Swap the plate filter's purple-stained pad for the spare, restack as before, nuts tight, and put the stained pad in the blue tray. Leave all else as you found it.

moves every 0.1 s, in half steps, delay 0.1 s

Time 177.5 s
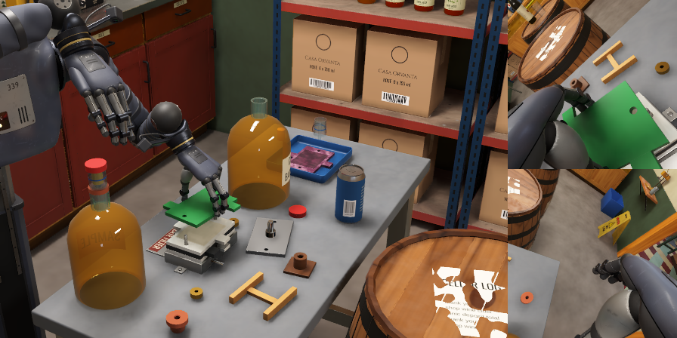C528 R436629540500600500568500427096t515488623i521606624m504606625r487607622l472604602e355599510 L470712608502600500418502557092t514507624i524401625m506400625r490457556l478458551e425704687

hold
L500500502498500500500
hold
L500500500500500500500
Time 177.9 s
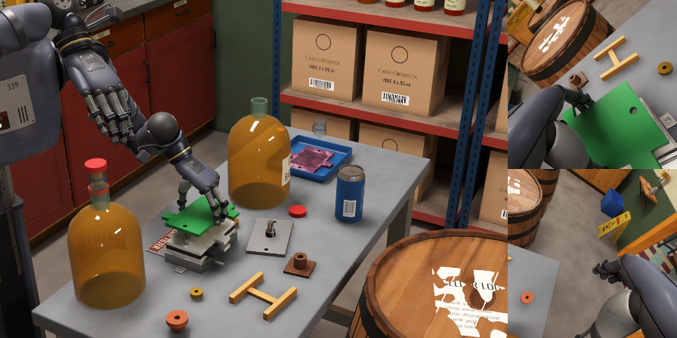C528 R435629540500600500568500427096t515488623i521606624m504606625r487607622l472604602e355599510 L469716605502600500413502549092t514507624i524401625m506400625r490457556l478458551e423706685

hold
L498500498
L498506498504498498500
L496512498506496496500
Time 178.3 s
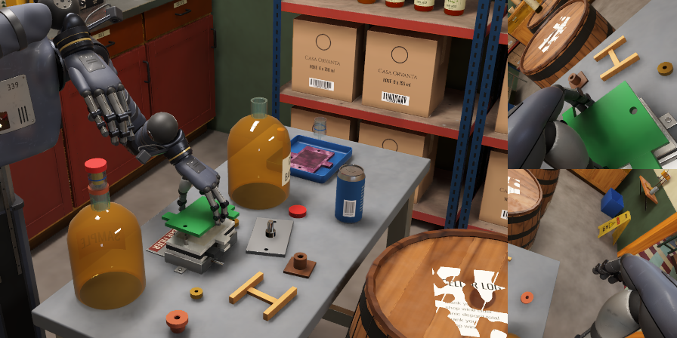C528 R435629540500600500568500427096t515488623i521606624m504606625r487607622l472604602e355599510 L469716605502600500413502549092t514507624i524401625m506400625r490457556l478458551e423706685

L498518498
L498520500502500498500
L500520500
L498518500
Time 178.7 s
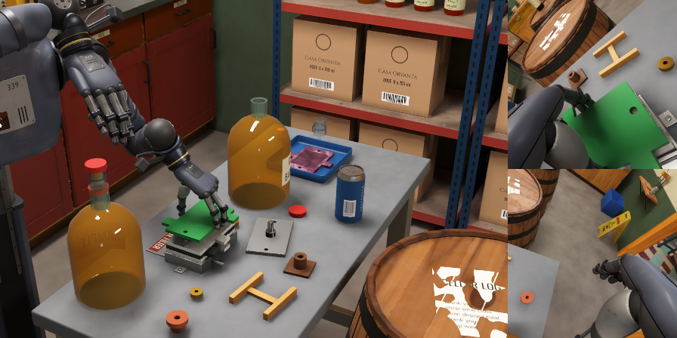C528 R435629540500600500568500427096t515488623i521606624m504606625r487607622l472604602e355599510 L469720605504600503412502548092t514507624i524401625m506400625r490457556l478458551e421706685

hold
hold
Lt502485502i500510502m499505500
L500500500
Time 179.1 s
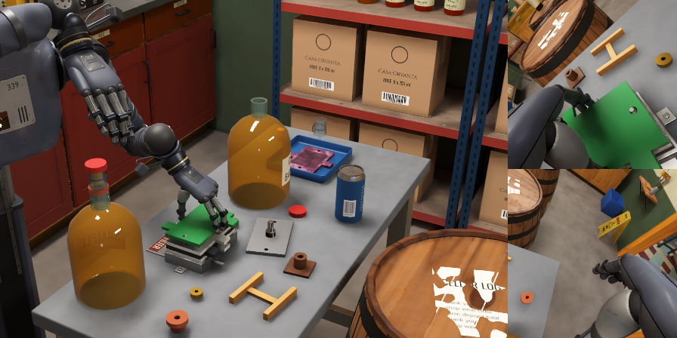C528 R435629540500600500568500427096t515488623i521606624m504606625r487607622l472604602e355599510 L469722605504600503412502548092t514507624i524401625m506400625r490457556l478458551e420706685

L500502500
L500514500
L500524500
L500520500
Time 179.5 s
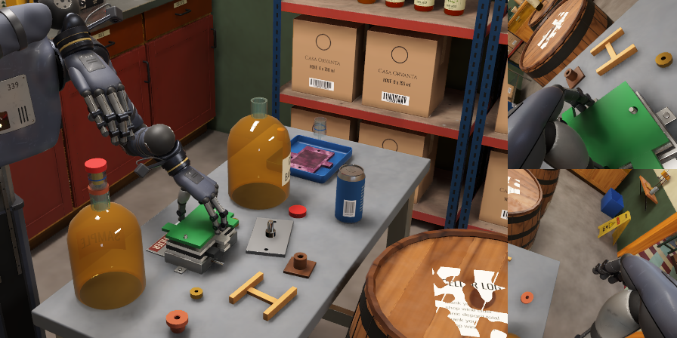C528 R435629540500600500568500427096t515488623i521606624m504606625r487607622l472604602e355599510 L469724605504600503412502548092t516507624i524401625m506400625r490457556l478458551e420706686

hold
Lt500484502
hold
Lt500488502i499508501m500504500
Lt500496501i500503501m500501500
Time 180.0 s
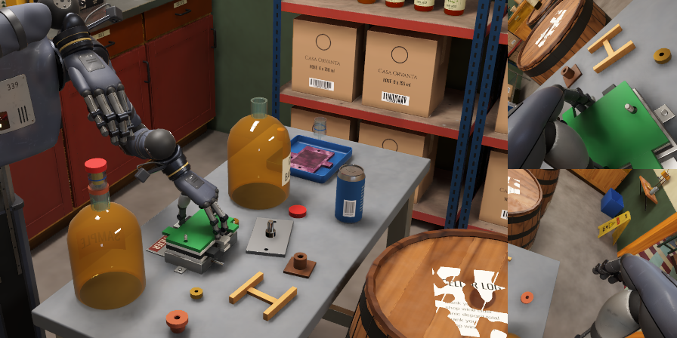C528 R435629540500600500568500427096t515488623i521606624m504606625r487607622l472604602e355599510 L469726605504600503412502548092t515507624i524401625m506400625r490457556l478458551e418706686

Lt500501500i500499500m500499500
Lt500502500i500498500m500498500
Lt500503500i500497500m500497500
Lt500504499m500496500
Lt500505498i500496499m500495500r500500503l501502502
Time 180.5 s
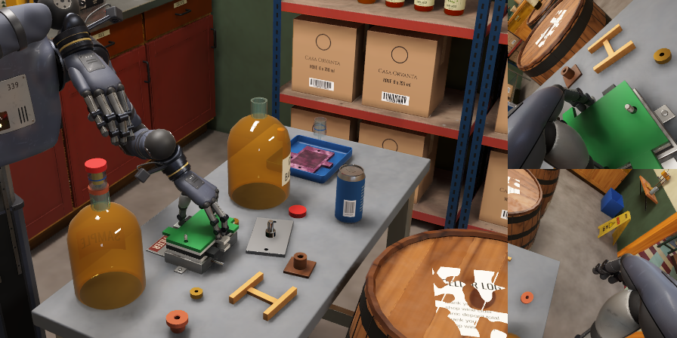C528 R435629540500600500568500427096t515488623i521606624m504606625r487607622l472604602e355599510 L469726605504600503412502548096t515509624i524398625m506398625r490457556l478458551e418706686

Lm500498500r500501504l501503503
Li500498500r500502507l500501504
Lr500501504l500501503
Lt500500501r500499503
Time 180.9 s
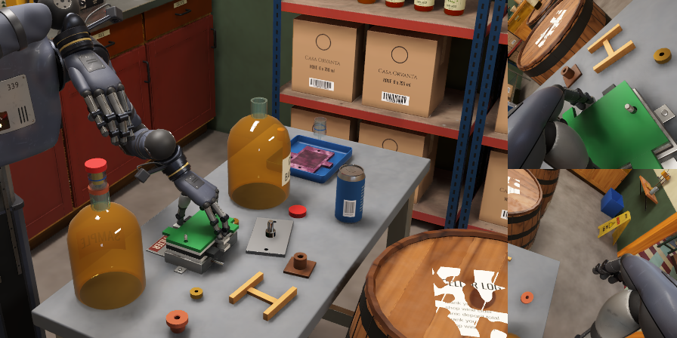C528 R435629540500600500568500427096t515488623i521606624m504606625r487607622l472604602e355599510 L469726605504600503412502548096t515513622i524393624m506394625r490459560l478461554e418706686

Lt500499501r500500502l501500502
Lt500498501m500501501r500500502l501500502
hold
Lr500500502l500500502
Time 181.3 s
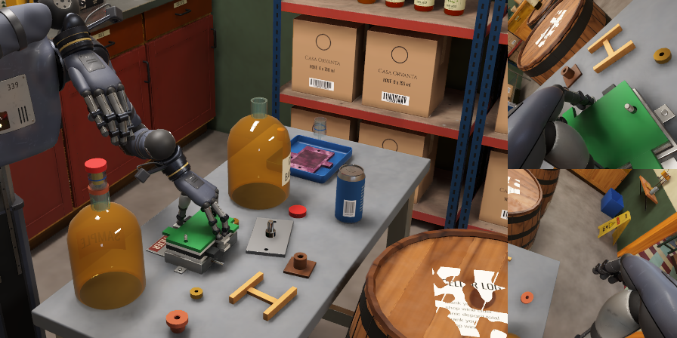C528 R435629540500600500568500427096t515488623i521606624m504606625r487607622l472604602e355599510 L469726605504600503412502548096t515513623i524396625m506394625r490459564l479461557e418706686

Lr500501501
Lm501501500r500501501l500500502
hold
Lt500498501
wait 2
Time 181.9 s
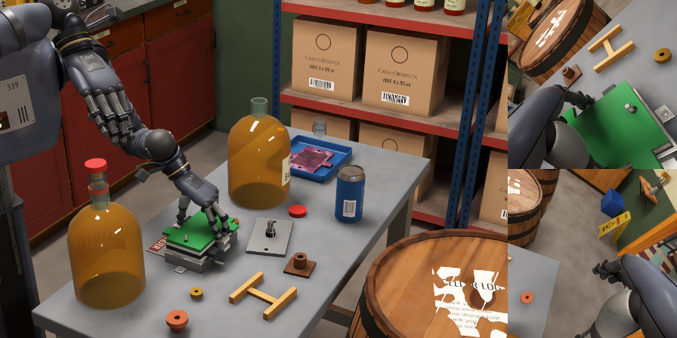C528 R435629540500600500568500427096t515488623i521606624m504606625r487607622l472604602e355599510 L469726605504600503412502548096t515512623i524396625m507394625r490460566l478461560e418706686

hold
L500498500
L502480500500498500500
L508458502500496500500m499500500
L537450510498492500500t500501500
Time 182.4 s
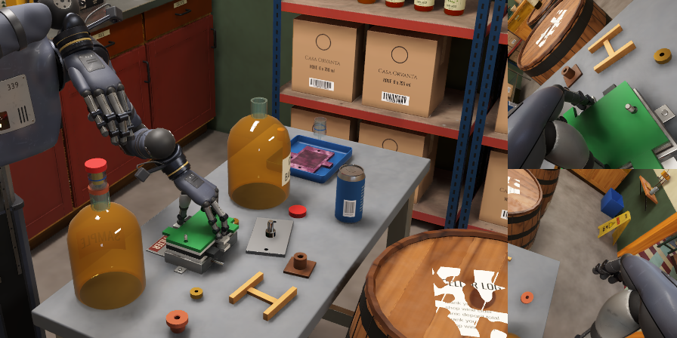C528 R435629540500600500568500427096t515488623i521606624m504606625r487607622l472604602e355599510 L469725605504600503412502548096t515511623i524396625m507395626r490460566l478461560e419707686

L565454520498486502500
L590468528498484502500
L602484532498484500500
L606498533498484500500
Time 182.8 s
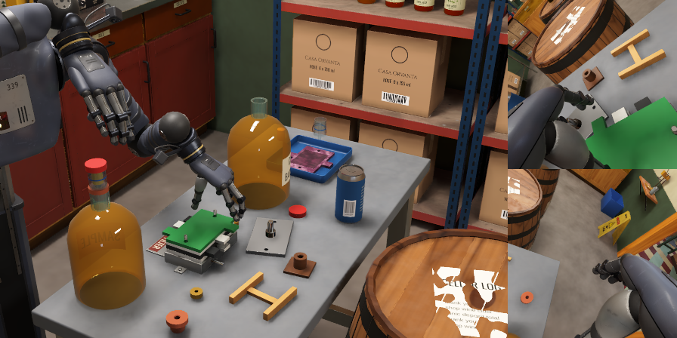C528 R435629540500600500568500427096t515488623i521606624m504606625r487607622l472604602e355599510 L479716608503600502409502541096t515512623i524396625m506395626r490460566l478461560e427705682

L604508534500484500500e538484496
L598528530500482500500e528488494
L588548527498480500500
L561566518498482500500
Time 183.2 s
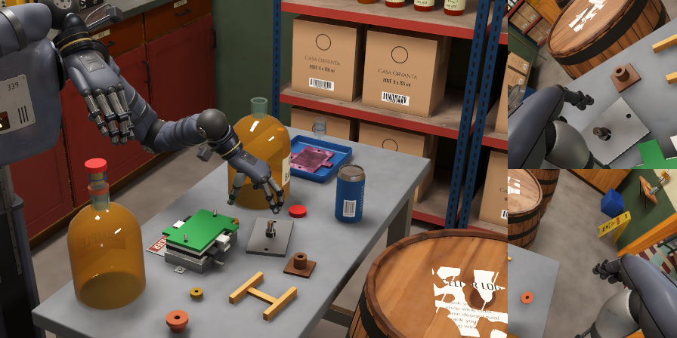C528 R435629540500600500568500427096t515488623i521606624m504606625r487607622l472604602e355599510 L501716615502600502405501530096t515512623i524396625m506395625r490460566l478461560e435702681

L533570510498486498500
L510548503498492498500
hold
hold
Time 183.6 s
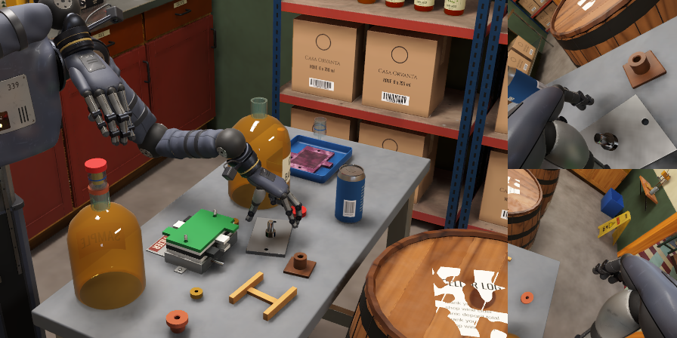C528 R436629540500600500568500427096t515488623i521606624m504606625r487607622l472604602e355599510 L512730619501600500402501519096t515512623i524396625m506394625r490460566l478461560e433704679

hold
L496524500
L494544500
L494550502
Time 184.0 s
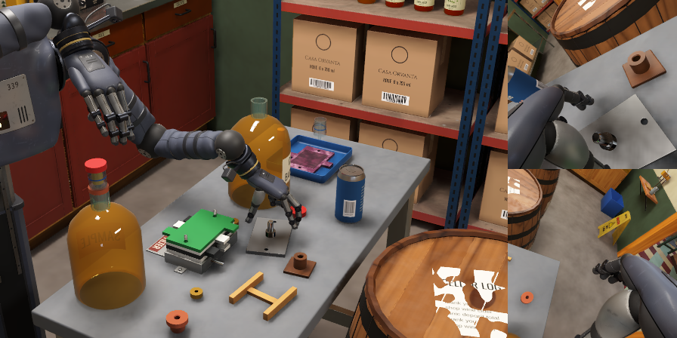C528 R435629540500600500568500427096t515488623i521606624m504606625r487607622l472604602e355599510 L512732619502600500402502518096t515512623i524396625m506394625r490460566l478461560e432705679

L498540500
L500524500
hold
hold
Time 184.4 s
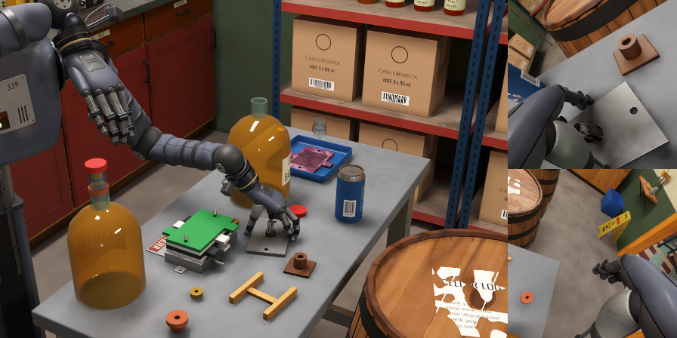C528 R435629540500600500568500427096t515488623i521606624m504606625r487607622l472604602e355599510 L511740619502600500402501518096t515512623i524396625m506395625r490460566l478461560e429706678

hold
Lt500494502i500505501m500508500
Li500505501m500510500
Lt500494501i500503500m500505500
Lt500498501i500496499
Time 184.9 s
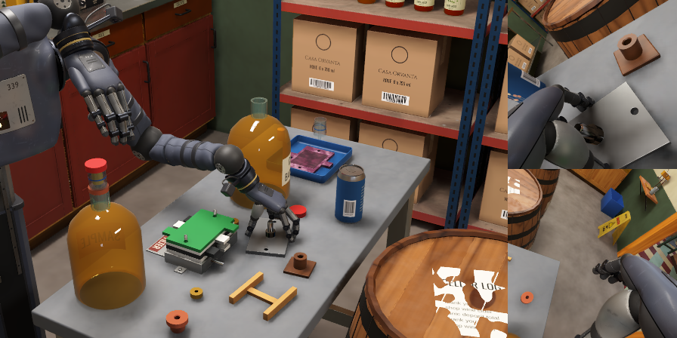C528 R435629540500600500568500427096t515488623i521606624m504606625r487607622l472604602e355599510 L512740619502600500402502518096t515510624i524399626m506398625r490460566l478461560e429706679

Lt500488503i499500500m500504500r500500499l501500499
Lt500477504i499506501m500509500r500500497l501500497
Lt501470504i499512503m500514500
Lm500515500r500500497l501500497
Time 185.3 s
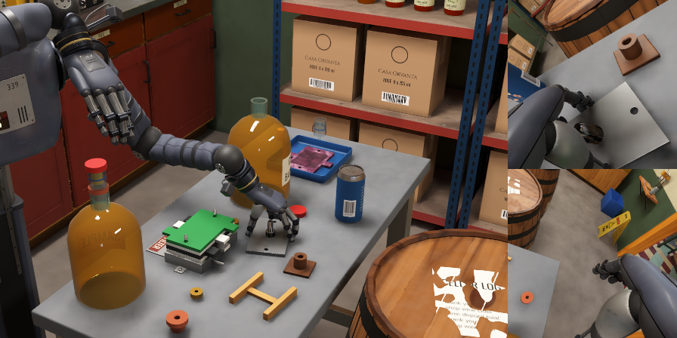C528 R435629540500600500568500427096t515488623i521606624m504606625r487607622l472604602e355599510 L511740619502600500402502518094t515509624i523399626m506400625r490460565l479461559e429706679

L500494500m500516500r500500497l501499497
L500482500t500473503i500512503
L500464500r500500497l500500498
L500446500500504500500l500500498
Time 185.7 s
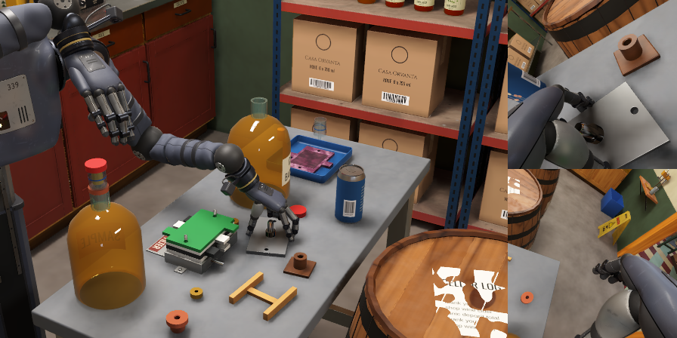C528 R436629540500600500568500427096t515488623i521606624m504606625r487607622l472604602e355599510 L511739619501600500402501518092t515507625i523400626m506401625r490460561l479460555e429706679

L494426498500508500500r500499497l500500498
L488410497500512500500
L475406492500514500500r500499498l500499499
L457414487500516500500
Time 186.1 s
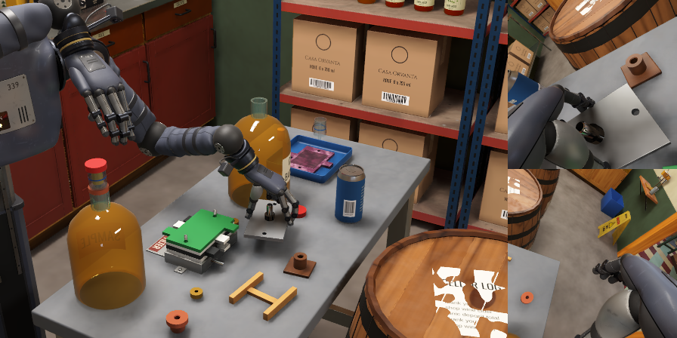C528 R436629540500600500568500427096t515488623i521606624m504606625r487607622l472604602e355599510 L510725619501600500403501523092t515507625i524400626m506401625r490459558l479460553e434703680

L437430480500516500500
L418450475502516500500r500499499l500499499
L406472472500516500500e487504509
L404488470500514500500e478508507
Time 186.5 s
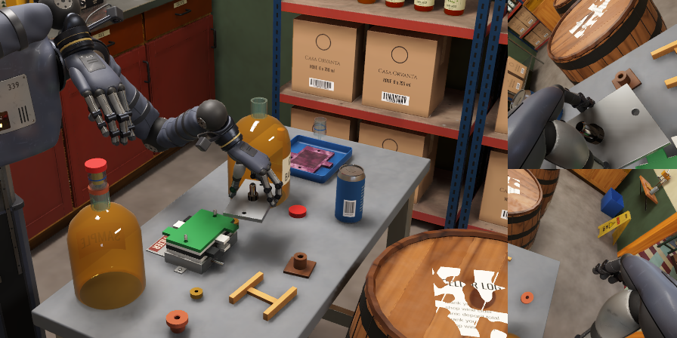C528 R436629540500600500568500427096t515488623i521606624m504606625r487607622l472604602e355599510 L498710615502600500406502534092t515507625i524400626m506401625r490459557l478459552e436701682

L402502470500512502500r499499499
L404512468500514502500
L418526473500514502500
L441536482500512500500
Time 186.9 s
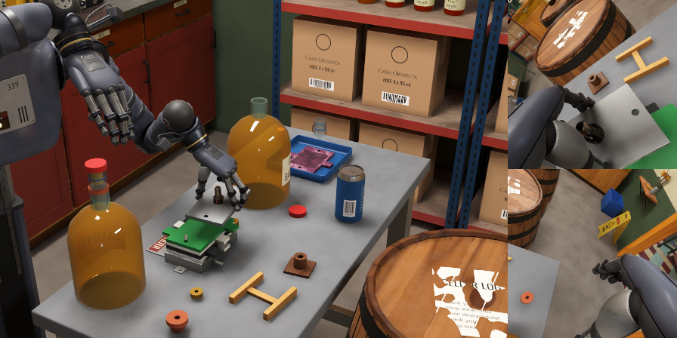C528 R436629540500600500568500427096t515488623i521606624m504606625r487607622l472604602e355599510 L478710608502600500410502544092t515507625i524400626m506401625r490458556l478459551e429704683

L465532490500508500500
L486516497
hold
hold
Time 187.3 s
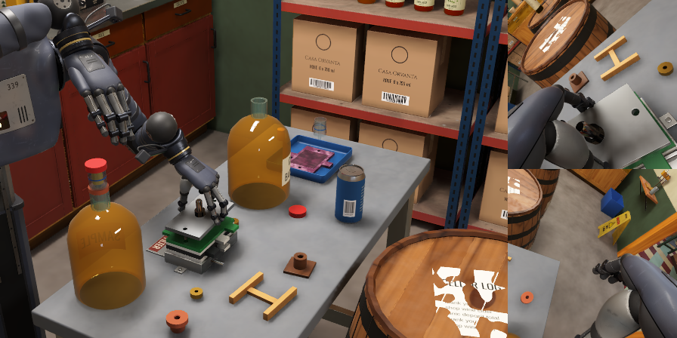C528 R435629540500600500568500427096t515488623i521606624m504606625r487607622l472604602e355599510 L469716605502600500413502549092t515507625i524400626m506401625r490458556l478459551e423705685

hold
L502502500492500504500
L502506502486500507500
L500514502488500505500
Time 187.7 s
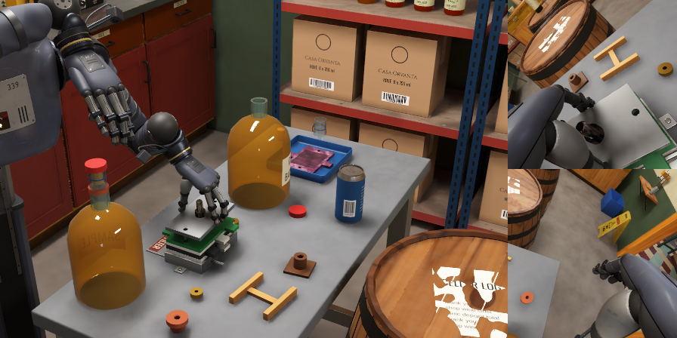C528 R436629540500600500568500427096t515488623i521606624m504606625r487607622l472604602e355599510 L470717605501600498413502549092t515507625i524400626m506401625r490458556l478459551e423705686

L498518502
L498518500
L500514498
L500508498
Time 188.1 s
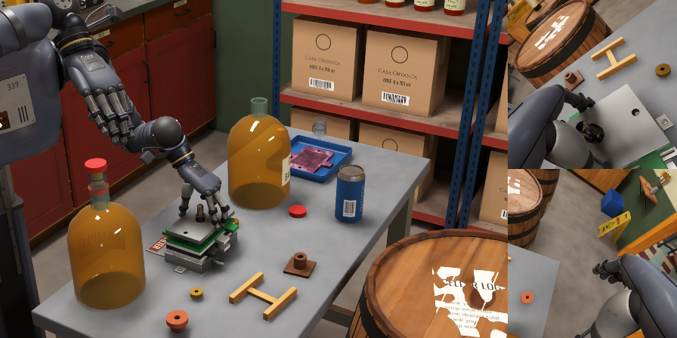C528 R436629540500600500568500427096t515488623i521606624m504606625r487607622l472604602e355599510 L470720605499600493413502549092t515507625i524400626m506401625r490458556l478459551e418705688

hold
hold
hold
L498504502
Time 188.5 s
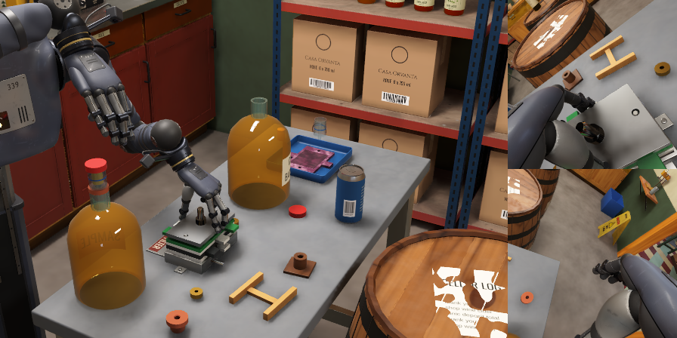C528 R436629540500600500568500427096t515488623i521606624m504606625r487607622l472604602e355599510 L470722605499600493413503549092t515507625i524400626m506401625r490458556l478459551e418706688

L498510502
L498508500
hold
hold
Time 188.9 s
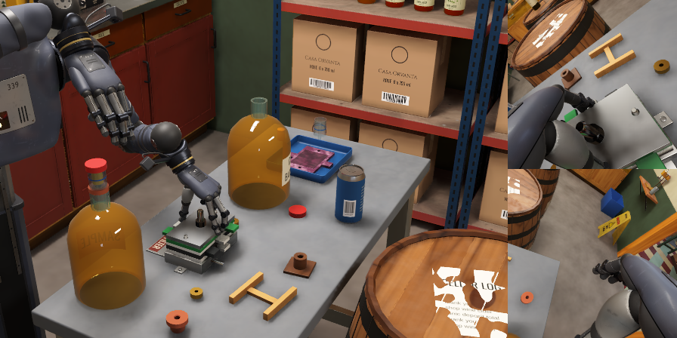C528 R435629540500600500568500427096t515488623i521606624m504606625r487607622l472604602e355599510 L469723605499600493413502549092t515507625i524400626m506401625r490458556l478459551e417706689

hold
L500500500t500487502i500505501m500508500
Lt500499500i500499500m500501500
Lt500501500i500498500m500498500
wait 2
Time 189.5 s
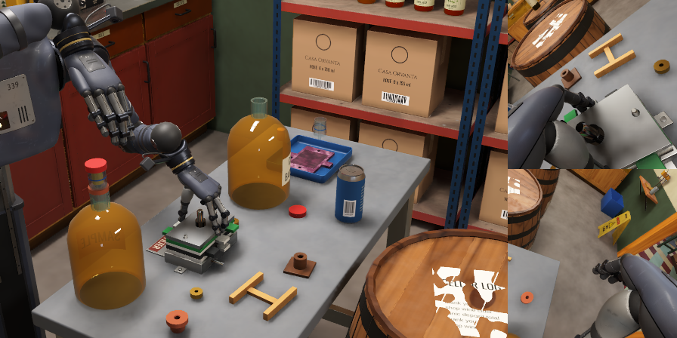C528 R436629540500600500568500427096t515488623i521606624m504606625r487607622l472604602e355599510 L470723605499600493413503549094t515510624i524400626m506401625r490458556l478459551e416706689

Lt500499500
hold
hold
hold
hold
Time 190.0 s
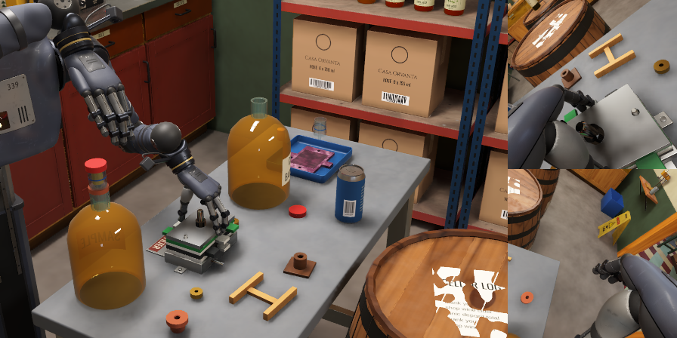C528 R435629540500600500568500427096t515488623i521606624m504606625r487607622l472604602e355599510 L469723605499600493413503549096t515509623i524399626m506399625r490458556l478459551e416706689

hold
hold
hold
Lt500499500
hold
hold
hold
Lt501498500
Lt501496500
Lt501496501
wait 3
Lt500497500
hold
hold
Li500501500
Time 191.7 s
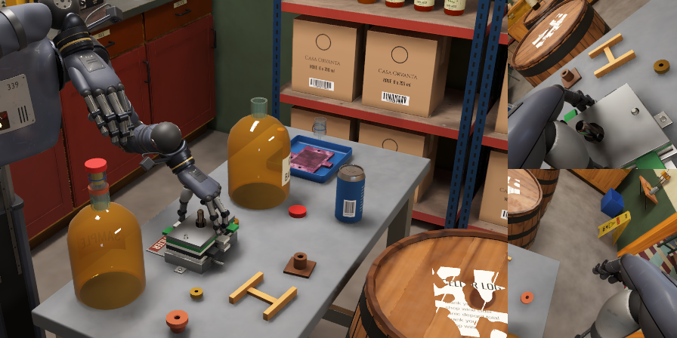C528 R435629540500600500568500427096t515488623i521606624m504606625r487607622l472604602e355599510 L469723605499600493413503549094t516507624i524398625m506398625r490458556l478459551e416706689

Lt499498501
hold
Li500503500
Lt499497500i500505501
Li499507502
Li499510502m500502500
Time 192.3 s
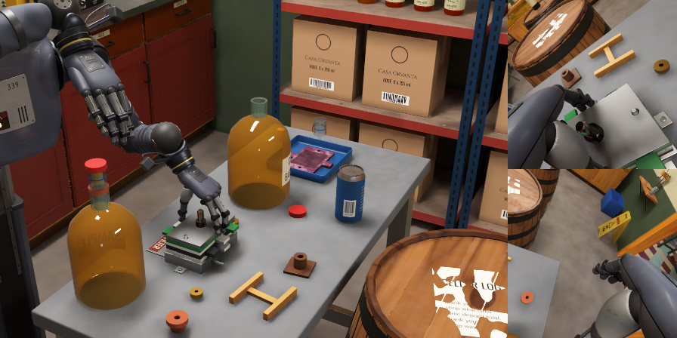C528 R435629540500600500568500427096t515488623i521606624m504606625r487607622l472604602e355599510 L469723605499600493413502549094t515508624i524399625m506398625r490458556l478459551e417706689

Li499511502m500501500
hold
Li499513502
Li499514502
Lt501496500
Lt501496501i499513502
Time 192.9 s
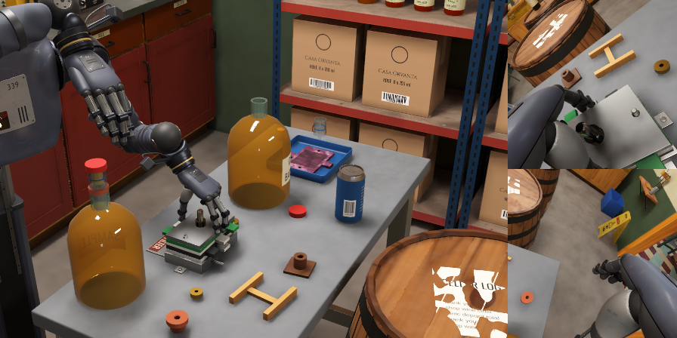C528 R435629540500600500568500427096t515488623i521606624m504606625r487607622l472604602e355599510 L470723605499600493413503549093t515509623i524402626m506399625r490458556l478459551e416706689

hold
hold
hold
hold
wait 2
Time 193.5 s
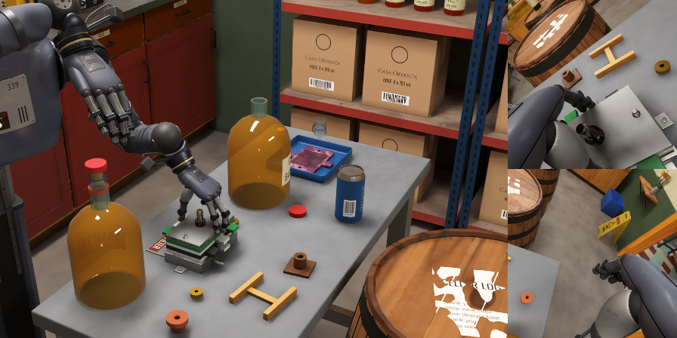C528 R436629540500600500568500427096t515488623i521606624m504606625r487607622l472604602e355599510 L470723605499600493413503549094t515510623i523404627m506399625r490458556l478459551e416706689

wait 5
L498490502t500494501
L498470502
L498448496502504500500
L497434490502512500500i500511502
L499442488500512500500t500495501
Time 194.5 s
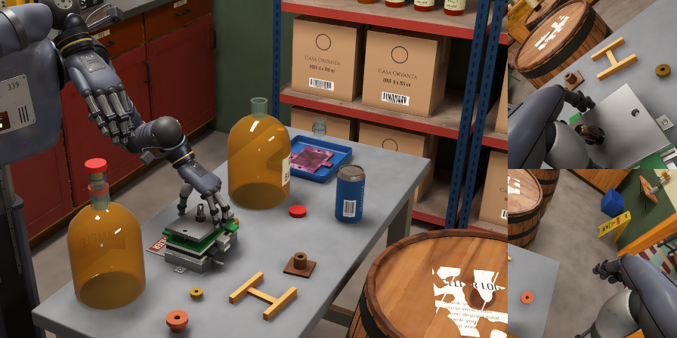C528 R436629540500600500568500427096t515488623i521606624m504606625r487607622l472604602e355599510 L470718605499600494413502550094t515510623i523403627m506399625r490458556l478459551e420705687

L500470494500506500500
Li499510501
hold
hold
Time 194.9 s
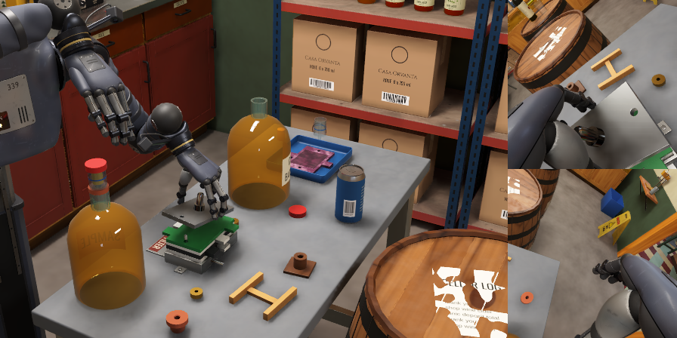C528 R436629540500600500568500427096t515488623i521606624m504606625r487607622l472604602e355599510 L469711604499600494416502554094t515510623i524404627m506399625r490458556l478459551e426704685

L500486470502516500500t500492503i499504501m500502500r500502507l501502506
L498476436502530500500t500494502i499497500m500511500r501502510l501502509
L499476414502536498500t501494502i500495499m500512500
L498486408502536500500t501499500i500496499m500512500r500500504
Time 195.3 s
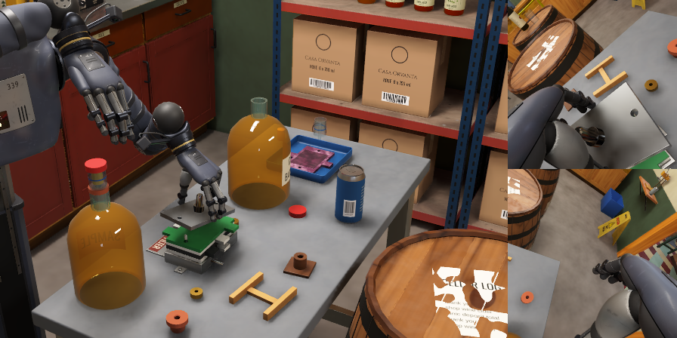C528 R435629540500600500568500427096t515488623i521606624m504606625r487607622l472604602e355599510 L469709600498600495421502561094t514511623i524403627m506401625r490459560l479460554e432704680

L498498408502536500500i500495499m500512500
L496506410502536498500m500512500
L497516416500536498500m500512500
L497528424500536500500t500493501i500502501m500500499l500500499
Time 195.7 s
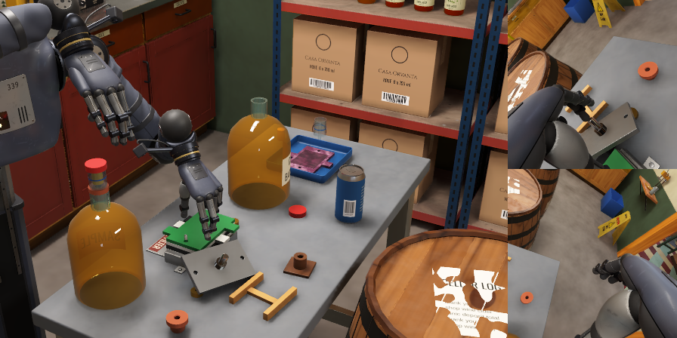C528 R436629540500600500568500427096t515488623i521606624m504606625r487607622l472604602e355599510 L469707580498600497439501579084t515507624i523398626m506418625r490460566l479461560e443703665

L498542438500536498500t500486502i500507502m500500499r500500498l500500498
L497554450500536498500t500493500i500509500m500503500r500501500l500501500
L498566464500536498500t500492499i500510499m500504500r500500501
L499576476500534498500t500494499i500507499m500504501r500500501l500500501
